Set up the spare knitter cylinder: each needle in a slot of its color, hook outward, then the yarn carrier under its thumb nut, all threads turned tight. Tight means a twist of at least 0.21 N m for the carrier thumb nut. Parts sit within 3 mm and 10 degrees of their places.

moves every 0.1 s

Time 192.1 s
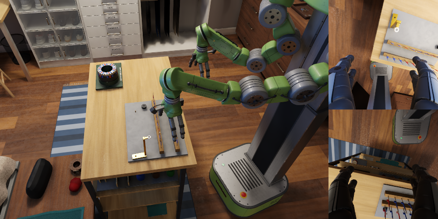C547 R551729535500600500540500408126t518426647i518574647m482574647r482426647e621693514 L510707420500600500460500592126t518574647i518426647m482426647r482574647e585661422

R501499500 L502499499
L502499499
hold
R502499499
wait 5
R500499499
R493499496t500506500i500494500m500494500r500506500 L502499496
R483499492500498499500t500512500i500489500m500489500r500511500 L502499491
R468500484498490494500t500511500i500489500m500489500r500511500 L503499484
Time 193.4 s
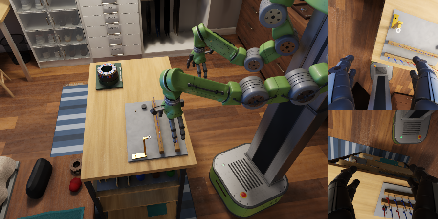C547 R546729533502600500542499409114t518435647i518565647m482565647r482435647e617692515 L510707418500600500460500592126t518574647i518426647m482426647r482574647e585661421

R456499478497481489500t500509499i500490499m500490499r500510499 L503500478
R448496471497473490500t500506500i500489500m500489500r500511500 L504500470
R447492465497468496500t500505500i500489500m500489500r500511500 L506500462
R454486456498466505500t500505500i500488500m500488500r500512500 L510499455
R466479450499467513500t500507500i500489500m500489500r500511500 L513499450
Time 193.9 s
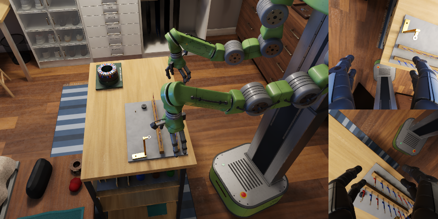C547 R520726516511599500582491443087t518446647i518548647m482548647r482452647e590682516 L511707399500600500460500592126t518574647i518426647m482426647r482574647e586660413

R480475450499475513500t500508500i500496500m500496500r500504500 L517498445
R491474456499485509500t500508500i500496500m500496500r500504500 L520498442
R497480468499493504500t500499500 L522499441
R499487480t500506500i500483498m500483498r500517498 L523499442
R500494490t500501500i500499500m500499500r500501500 L525500444
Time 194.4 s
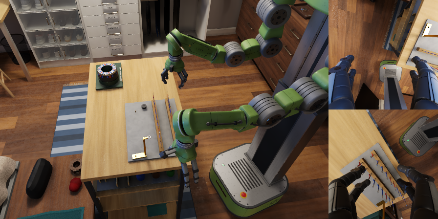C547 R515716499500600501592500460072t518452647i518540646m482540646r482460646e587680509 L519707371500600500460500592126t518574647i518426647m482426647r482574647e590660398

Rt500505500i500503500m500503500 L527500445
L529499449
L530498452
L530499458
L527499464
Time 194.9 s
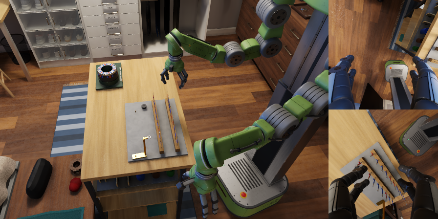C547 R514716498500600500592500460070t518457647i518543646m482543646r482458647e586679509 L534707342500600500460500592126t518574647i518426647m482426647r482574647e597659384

L523499471
L519499477
L514500485
L509499491
L505498496
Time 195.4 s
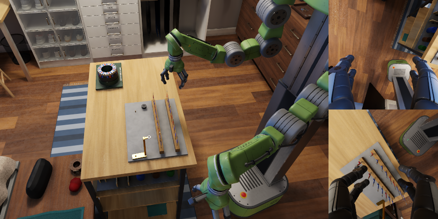C547 R514716498500600500592500460070t518457647i518543646m482543646r482458647e586679509 L541707332500600500460500592126t518574647i518426647m482426647r482574647e601658379

hold
hold
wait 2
R501499501 L502499502
R502499501
L502498502
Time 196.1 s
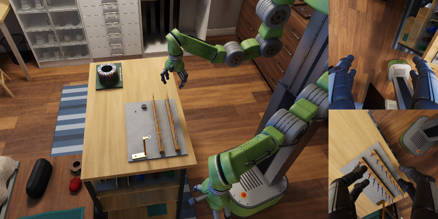C547 R515716498500600500592500460070t518457647i518543646m482543646r482458647e586679509 L541707332500600500460500592126t518574647i518426647m482426647r482574647e602659379

R502499501
L502499501
hold
B500499501
B500493506
B501484514
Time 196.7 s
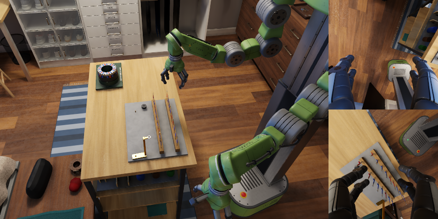C547 R514715498500600500592500461070t518457647i518543646m482543646r482458647e586679510 L542707332500600500460500592126t518574647i518426647m482426647r482574647e602658379

B501474523
B502465531
B503457538
R499500504 B504450545
B504445550
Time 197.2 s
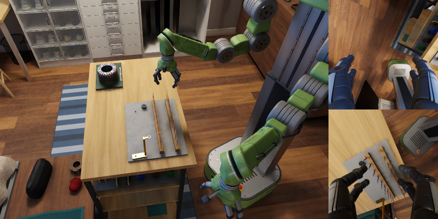C547 R504715498500600500596500472070t518457647i518543646m482543646r482458647e573679518 L551706337500600500449500586126t518574647i518426647m482426647r482574647e604658390

B504441554
B505438556
B505437558
B505436558
B505438556
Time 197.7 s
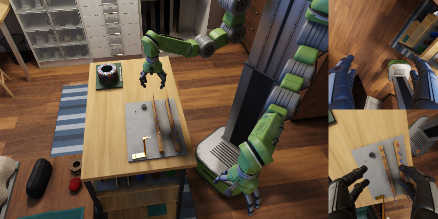C547 R486715494500600500600500492070t518457647i518543646m482543646r482458647e550679527 L566707345500600500432500574126t518574647i518426647m482426647r482574647e607658409

B505440553
B504446549
B503451545
B503458539
B502466531
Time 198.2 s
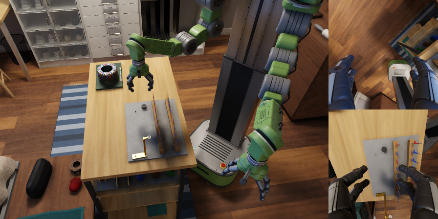C547 R472716488500600500600500508070t518457647i518543646m482543646r482458647e529679532 L574706355500600500421500562126t518574647i518426647m482426647r482574647e606658425

B501475523
B501484515
hold
hold
hold
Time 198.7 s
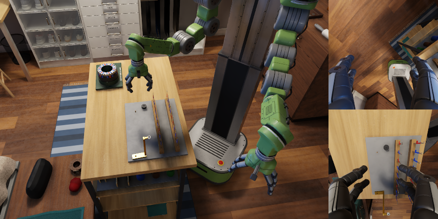C547 R471714486499600500599501515070t518457647i518543646m482543646r482458647e523679532 L581706359499600500418500557126t518574647i518426647m482426647r482574647e605658429

hold
hold
hold
hold
hold
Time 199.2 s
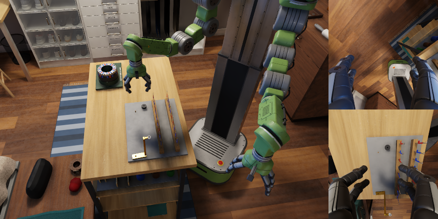C547 R469715486500600500599500514070t518457647i518543646m482543646r482458647e522679532 L579706359500600500418500557126t518574647i518426647m482426647r482574647e604658429

hold
hold
hold
hold
hold
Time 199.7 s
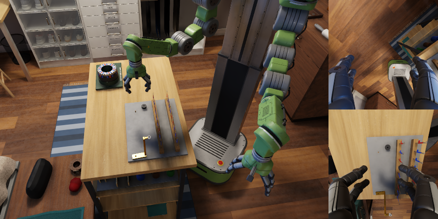C547 R469715485500600500599500514070t518457647i518543646m482543646r482458647e522679532 L579706358500600500418500557126t518574647i518426647m482426647r482574647e604658429

hold
hold
hold
R500502495t500505500i500495500m500495500r500505500
R503502491t500510500i500489500m500489500r500511500
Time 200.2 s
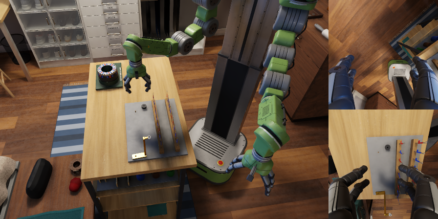C547 R469715485500600500599500514068t518458647i518542646m482542646r482458647e522679532 L579706359500600500418500557126t518574647i518426647m482426647r482574647e604658429

R507503483t500512500i500488500m500488500r500512500e504496494
R511503475499500500500t500512500i500488500m500488500r500512500
R514503468498500500500t500513500i500488500m500488500r500512500
R517504463498500499500t500513500i500488500m500488500r500512500
R518504460497499499500t500511500i500488500m500488500r500512500
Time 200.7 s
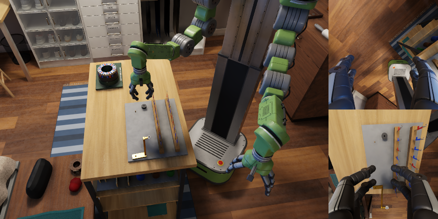C547 R476716471500600499599500514030t518478647i518524647m482524647r482477647e523679525 L579706359500600500418500557126t518574647i518426647m482426647r482574647e604658429

R519504460496499499500i500495500m500495500r500506500
R519503461496500499500i500495500m500495500r500505500
R518503462497500499500t500505498i500493498m500493498r500507498
R518503461497500500500t500501500i500498500m500498500r500502500
R518503460496499499500
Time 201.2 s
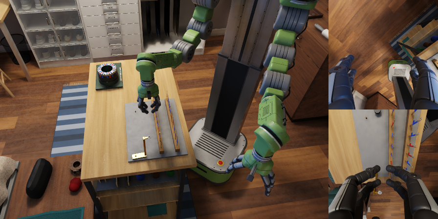C547 R486717450501600494599500515011t518487646i518514646m482514646r482487646e523681515 L579706359500600500418500557126t518574647i518426647m482426647r482574647e604658430

R518504461496499499500i500501501m500501501
R518504461496500499500t500499500r500499500
R518503464
R515503467498500500500
R512503473
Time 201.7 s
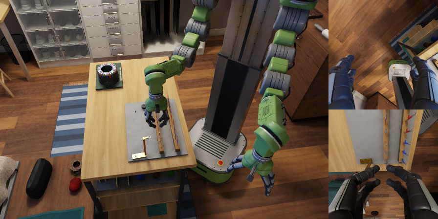C547 R495718430502599489599500516014t518485647i518515647m482515647r482485647e524679503 L579706358500600500418500557126t518574647i518426647m482426647r482574647e604658430

R509502479
R505502486
R502502491
R500501496
hold
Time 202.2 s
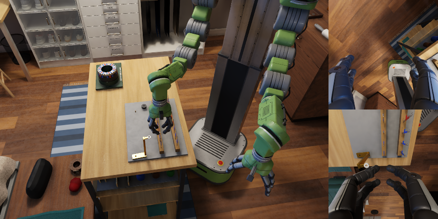C547 R498718423502599489599500516014t518485647i518515647m482515647r482485647e525677499 L579706359500600500418500557126t518574647i518426647m482426647r482574647e604658430

hold
hold
R498502499
R497503499
R497503498
R497503499
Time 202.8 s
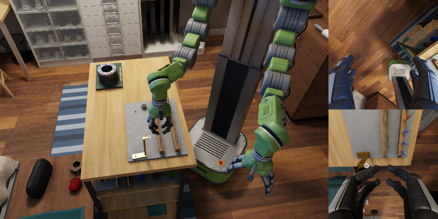C547 R498719423502599489599500516014t518485647i518515647m482515647r482485647e525677498 L579706359500600500418500557126t518574647i518426647m482426647r482574647e604658430

hold
hold
hold
R499510499
R500520499
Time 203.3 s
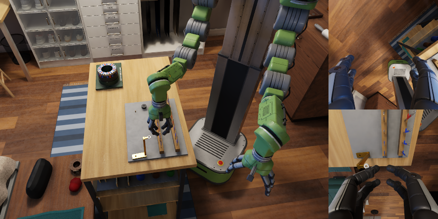C547 R498721423502599489599500516014t518485647i518515647m482515647r482485647e525678499 L579706359500600500418500557126t518574647i518426647m482426647r482574647e604658430

R502531499
R503536499
R502532499499500499500
R500521499
R499510499
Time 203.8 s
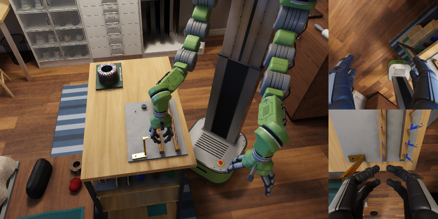C547 R500735422503599488599499516014t518485647i518515647m482515647r482485647e526683500 L579706358500600500418500557126t518574647i518426647m482426647r482574647e604658430

hold
hold
hold
R498513501
R498523501
R498524502501501501500
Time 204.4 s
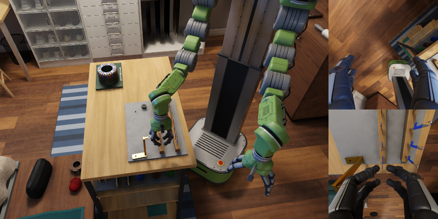C547 R499741423502599488599500516014t518485647i518515647m482515647r482485647e526684501 L579706359500600500418500557126t518574647i518426647m482426647r482574647e604658430

R498517501t500503500i500497500m500497500r500503500
R499510500500500500500t500505500i500495500m500495500r500505500
R499504500t500505500i500495500m500495500r500505500
Rt500505500i500494500m500494500r500505500
Rt500505500i500494500m500494500r500505500
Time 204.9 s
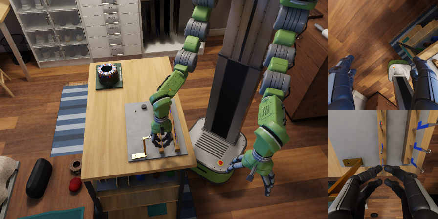C547 R499744423502599488599500515002t518491647i518509647m482509647r482491647e526685501 L579706359500600500418500557126t518574647i518426647m482426647r482574647e604658430

Rt500505500i500494500m500494500r500505500
Rt500505498i500493497m500493497r500507497
Rt500514492i500478487m500480488r500520488
Rt500523485i500466476m500468477r500532478
Rt500526483i500464473m500465474r500535475
Ri500464474
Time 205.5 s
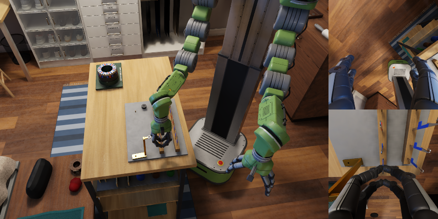C547 R499744423502599488599500515000t518494646i518506646m482504645r482495645e526685501 L579706359500600500418500557126t518574647i518426647m482426647r482574647e604658430

R498500499
R498498499
R498494500
R499489500
R499483500
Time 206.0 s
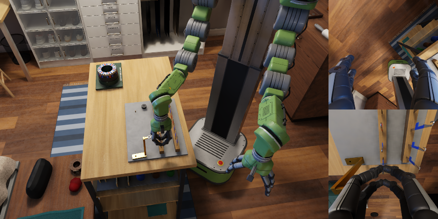C547 R499740423502599488599500515000t518494646i518506646m482504645r482495645e526685501 L579706359500600500418500557126t518574647i518426647m482426647r482574647e604658430

R498477501
R494473506
R488472514
R477475530
R467480545
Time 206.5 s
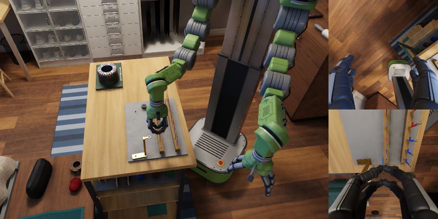C547 R493726432501599488599500515000t518494646i518506646m482504645r482495645e525684505 L579706358500600500418500557126t518574647i518426647m482426647r482574647e604658430

R461486555
R459490557
R459492557
R458492556
R458492556501499500500
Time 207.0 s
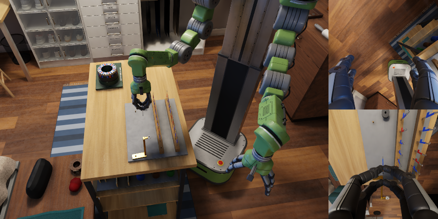C547 R474719462502599487599500515000t518495646i518506646m482504645r482495645e520686522 L579706359500600500418500557126t518574647i518426647m482426647r482574647e604658429

R458493557500499500500
R458493558
R458493558
R458492558
R458493558
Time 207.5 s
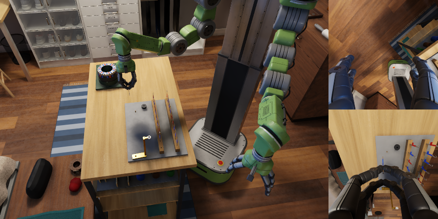C547 R454714493502599486599500516000t518495646i518506646m482504645r482495645e514682534 L579706359500600500418500557126t518574647i518426647m482426647r482574647e604658429

R458492557
R458492557500500500500
R458492557
R458492557
R458493557
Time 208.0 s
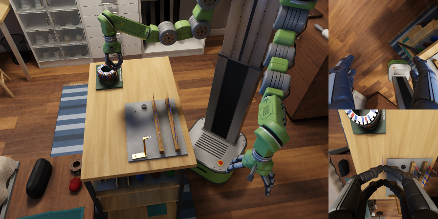C547 R434709524502599486599500516000t518495646i518506646m482504645r482495645e503674545 L579706359500600500418500557126t518574647i518426647m482426647r482574647e604658429

R458494556
R458494556
R459495555
R463498549500500500500
R468499542
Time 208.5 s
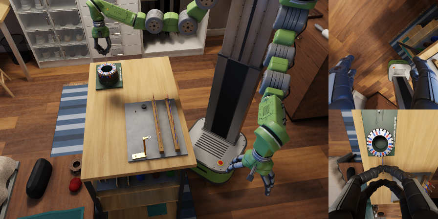C547 R415706553503599485599499516000t518495646i518506646m482504645r482495645e487664557 L579706359500600500418500557126t518574647i518426647m482426647r482574647e604658429

R477500529
R485501517
R492502506501500501500
hold
hold
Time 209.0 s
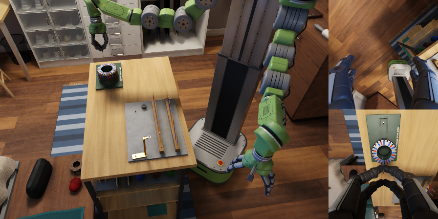C547 R411705560503599486599500516000t518495646i518506646m482504645r482495645e482660561 L579706359500600500418500557126t518574647i518426647m482426647r482574647e604658429

hold
R494509503
R491515507500497500500
R491518511500483500500
R492519512500468501500
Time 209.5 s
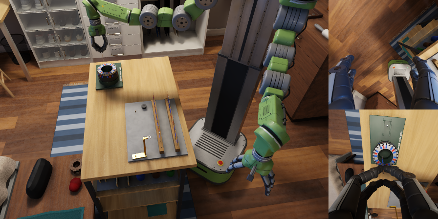C547 R409711563505599486595500532000t518495646i518506646m482504645r482495645e480660563 L579706359500600500418500557126t518574647i518426647m482426647r482574647e604658429

R492521513500464501500
R492521513500470500500
R492518510500483500500
R492514507
R493508504501499500500e501493501 Le503502500
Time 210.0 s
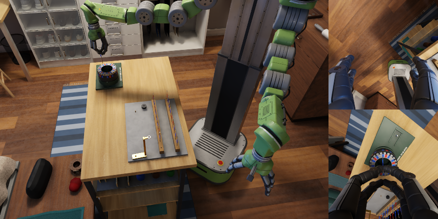C547 R407719569509599489577500564000t518495646i518506646m482504645r482495645e476656565 L579706359500600500418500557126t518574647i518426647m482426647r482574647e604658429

Re502494500
hold
hold
R496502500
R495504501
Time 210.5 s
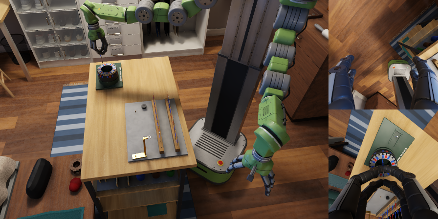C547 R407719569509599489577500564000t518495646i518506646m482504645r482495645e475654565 L579706359500600500418500557126t518574647i518426647m482426647r482574647e604658429

R493505503501500499500
R492505503
R494506502
R495507501e503506500
R496508500e504508500
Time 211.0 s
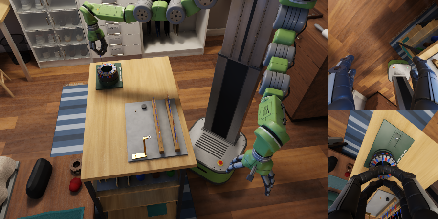C547 R405721570510599490577499564000t518495646i518506646m482504645r482495645e473653565 L579706359500600500418500557126t518574647i518426647m482426647r482574647e604658429

R496508500e503508499
R497508499 Le503498500
R497507499
R497506499
hold
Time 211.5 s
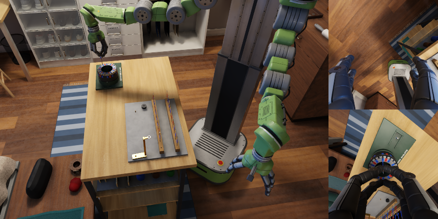C547 R406723570510599490577499564000t518495646i518506646m482504645r482495645e473655565 L579706359500600500418500557126t518574647i518426647m482426647r482574647e604658429

hold
hold
R496502500
R496504500
R497507500
R497513499
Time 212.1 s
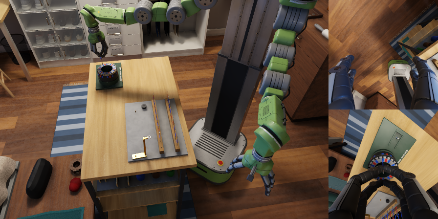C547 R406725570510599490577499564000t518495646i518506646m482504645r482495645e473655565 L579706359500600500418500557126t518574647i518426647m482426647r482574647e604658429

R496522499
R495526500
R496524500
R495518500
R495512500
